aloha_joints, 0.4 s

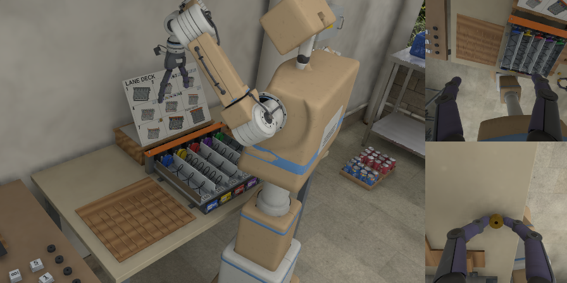R joints 40 77 -123 101 -8 -21 -64, 84 -489 11, 0 0 -100, -96 27 0, 22, tips 0 -19 146, 0 20 147. L joints 136 2 -116 80 -76 49 -107, 394 111 495, 0 0 -100, 0 -100 0, 126, tips 0 75 146, 0 -74 147. Torso joints 718. Base. Camera -305 1108 1105, 39 -74 -55, -85 -52 9
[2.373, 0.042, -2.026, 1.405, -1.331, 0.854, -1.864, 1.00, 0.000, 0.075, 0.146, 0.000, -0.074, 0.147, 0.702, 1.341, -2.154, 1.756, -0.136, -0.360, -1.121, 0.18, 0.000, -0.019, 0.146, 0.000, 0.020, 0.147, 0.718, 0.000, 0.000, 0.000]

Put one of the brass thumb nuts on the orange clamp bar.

[2.374, 0.044, -2.024, 1.407, -1.331, 0.853, -1.863, 1.00, 0.000, 0.075, 0.146, 0.000, -0.074, 0.147, 0.769, 1.480, -2.119, 1.910, -0.239, -0.397, -1.154, 0.03, 0.000, 0.009, 0.131, 0.000, -0.021, 0.123, 0.718, 0.000, 0.000, 0.000]
